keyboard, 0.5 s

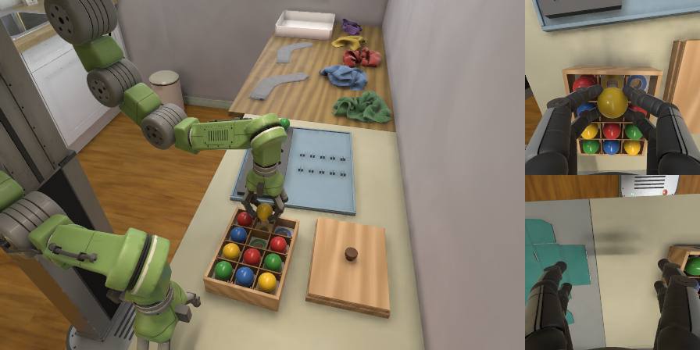R -167 636 247, 0 100 0, 23 0 97, 126, tips 18 -74 147, 18 74 147, -18 74 147, -18 -74 147. L 7 666 587, -1 100 0, 96 1 -29, 26, tips 19 21 146, 18 -21 146, -18 -21 146, -18 22 146. Base. Camera 784, 0 67 74, 100 0 0

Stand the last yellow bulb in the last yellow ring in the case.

L> a2 f27 x15
